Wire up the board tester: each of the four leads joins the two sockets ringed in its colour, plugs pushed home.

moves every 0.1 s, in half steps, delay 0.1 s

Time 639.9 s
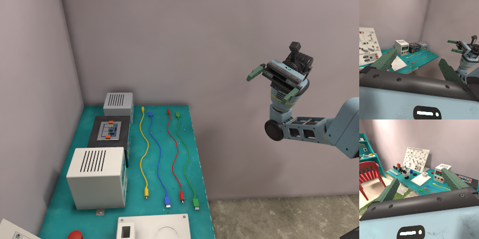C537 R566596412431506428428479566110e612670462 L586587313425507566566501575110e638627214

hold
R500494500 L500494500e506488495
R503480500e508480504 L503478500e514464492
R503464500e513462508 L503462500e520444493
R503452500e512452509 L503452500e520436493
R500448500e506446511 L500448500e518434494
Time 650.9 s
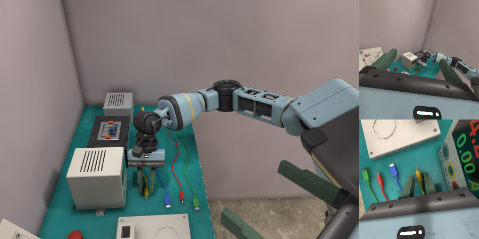C537 R480673378500585447400500499025e547625445 L527569303435507575576501566110e573603194

R500504497
hold
hold
hold
R500478507
R502452516500502500500
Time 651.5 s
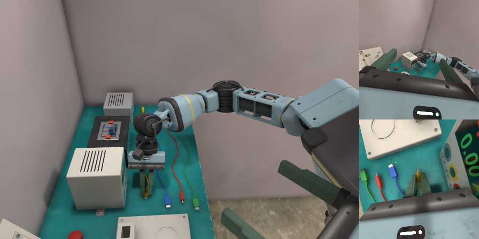C537 R481674377500585447400500499011e546625445 L527569303435507575576501566110e573603194

R499430523500516500500
R498430521500532500500
R497454510500546500500
R496484498500554500500
R496500495500556500500
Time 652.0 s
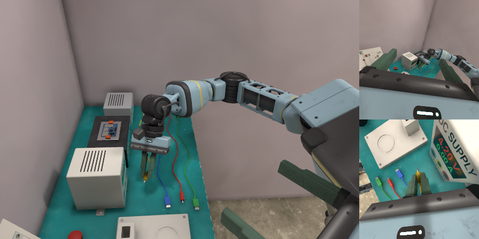C537 R480659381485585449404499526011e552619451 L527569303435507575576501565110e573603194

R498500497500558500500
R498500497500558500500
R499500496500558500500
R499500498499558498500
R499500498499558498500e492498496
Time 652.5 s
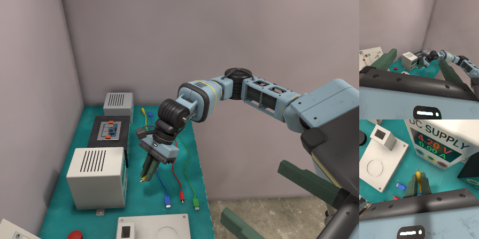C537 R480659380460584464431499572010e556617454 L527569303435507575576501566110e573603194

R500502497500558500500
R500500500500560500500
R500500500502560499500
R500504500502554499500
R494520499500538500500
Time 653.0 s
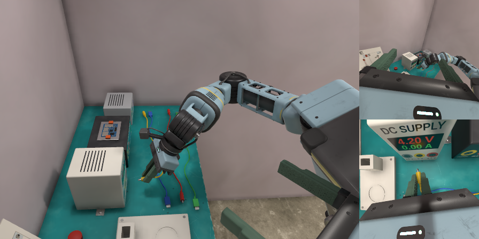C537 R480659380447584489479499598011e551619451 L527569303435507575576501566110e573603194

R489534498500522500500
R492526499
hold
R500500500
hold
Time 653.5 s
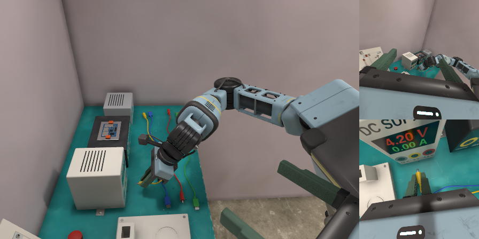C537 R478664380446584497493499600011e548623447 L527569303435507575576501566110e573603194

R497500500
R480500497499502498500
R465500496
R464500495
R469500495
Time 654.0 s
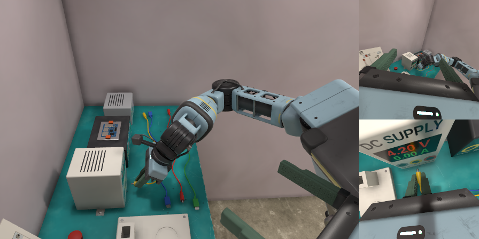C537 R474664379447585497494500600011e545624445 L527569303435507575576501566110e573603194

R476500498
R477500499
R479498498
R477500499
R479500498
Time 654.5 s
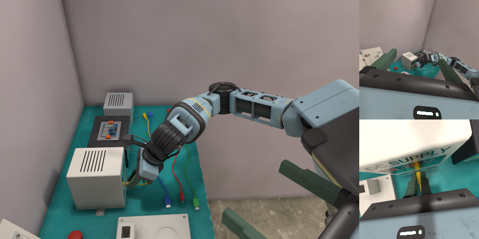C537 R468664379448585497494500600011e542625442 L527569303435507575576501566110e573603194

hold
R484500499499500506500
hold
R487500500
R494500499e504492505
R503500500
hold
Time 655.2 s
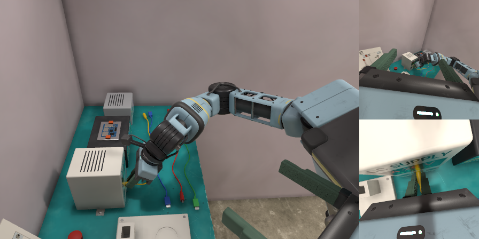C537 R467664379447585497494500600011e542624442 L527569303435507575576501566110e573603194

hold
hold
R502500499500500500511
hold
R503500500
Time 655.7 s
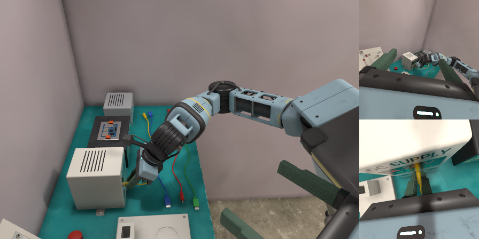C537 R468664379446584497494500600020e542624442 L527569303435507575576501566110e573603194

hold
hold
hold
R514476502
R527456513500504500500
R525458554500520500500
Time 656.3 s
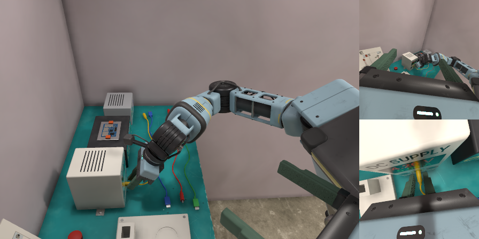C537 R469662379446584497494500600022e543623443 L527569303435507575576501566110e573603194

R515474598500538500495
R505490621500548500500
R499502627502552499500
R496506630503554500500
R496506630503554500500
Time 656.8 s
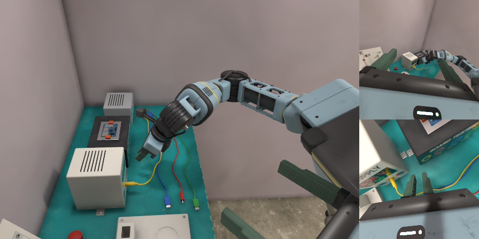C537 R473656401447584512523500597017e553617452 L527569303435507575576501565110e573603194

R498506628503554500500
R499506627501552502500
R498506628501552502500
R499506627503552500500e506488505
R500506624503552500500
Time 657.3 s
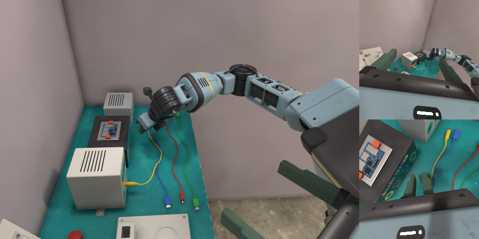C537 R473658440461583539571500570017e560614457 L527569303435507575576501566110e573603194

R500504617501550502500
R502504593501540502500
R502504563502528499500
R501502532502514499500
hold
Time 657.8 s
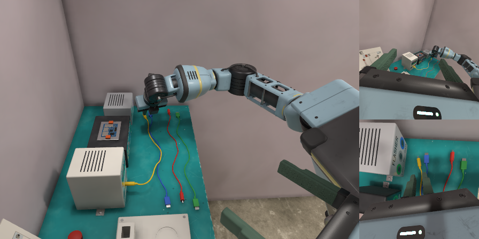C537 R473659467480583552593500536017e559614456 L527569303435507575576501566110e573603194

hold
hold
R493518510508498504500
R484536522515498507500
R484546529511498504500
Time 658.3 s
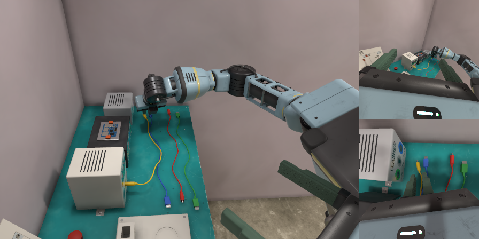C537 R472662470479580556594500535017e559614456 L527569303435507575576501566110e573603194

R485546531507498502500
R489538528
R491530522
R493522518
R494518512500500500483
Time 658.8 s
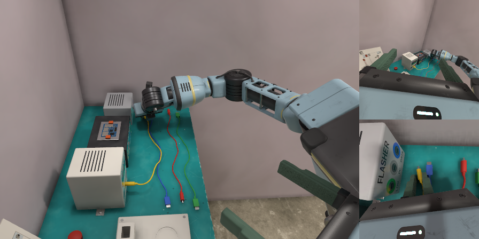C537 R469671477477578559593500536017e557618454 L527569303435507575576501566110e573603194

R498512507
hold
hold
hold
hold
R505486496
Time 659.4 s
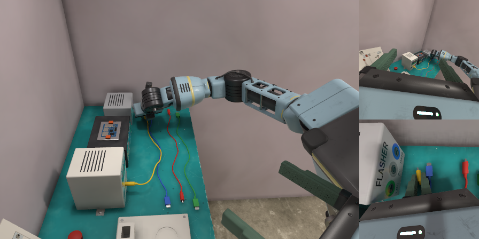C537 R468672478477577559593500536011e556619454 L527569302435507575576501566110e573603194

R514458485500498500500
R523428461501488502500
R527422435500476500500
R521450417500460500500
R511484407500448500500
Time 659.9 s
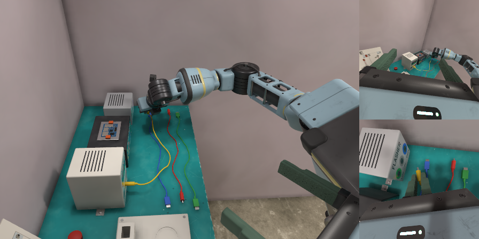C537 R473658468469577556588500548011e562613458 L527569303435507575576501565110e573603194

R509502401497442500500
R511504400497440500500
R511502400498440501500
R512502399498440501500
R512504399500440500500
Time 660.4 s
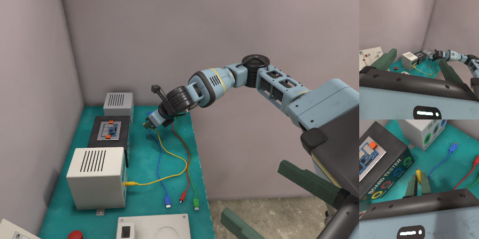C537 R476658441444576532550500587011e571607462 L527569303435507575576501565110e573603194

R512502399500442500500
R512502399497442500500
R513506406497446500500
R503522433498462501500
R493534463500478500500
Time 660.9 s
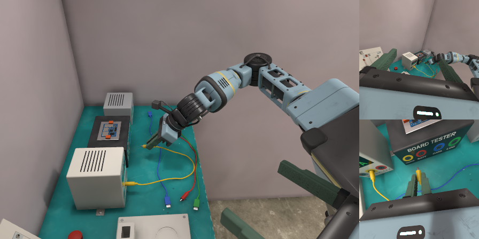C537 R479659415436576500500500600011e573606462 L527569303435507575576501566110e573603194

R492526486
hold
hold
hold
R480498497
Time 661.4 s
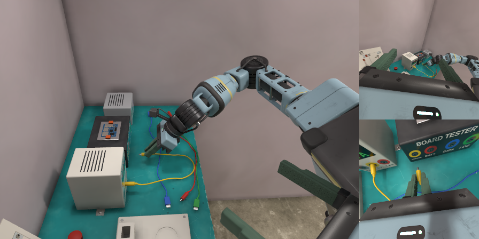C537 R477664412436577496493500600011e571608462 L527569303435507575576501566110e573603194

R460498497
R458500496
R466500498e474510489
R472498499
R474498499
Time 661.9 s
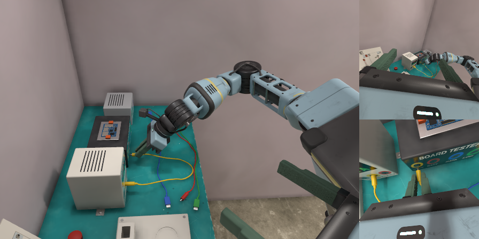C537 R469663411436577496494500600011e565612459 L527569303435507575576501566110e573603194

R478502497
R473500497500500503500
R474498499
hold
hold
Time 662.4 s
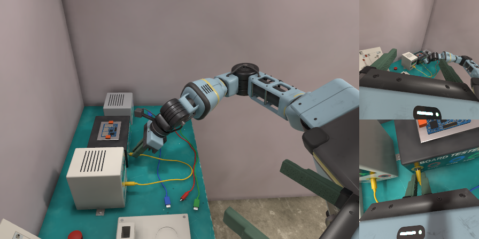C537 R467664411438579496494500600011e562614457 L528569303435507575576501565110e573603194

hold
R474494499
R473490497
hold
hold
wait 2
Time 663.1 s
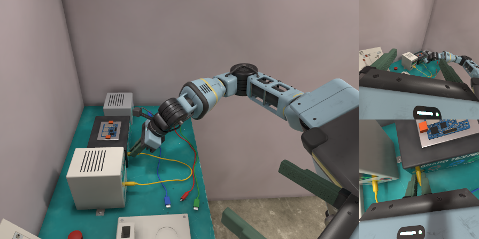C537 R465663411438578496494500600011e561614457 L527569303435507575576501566110e573603194

R494500499
R502500499
R503500500
hold
R502500499
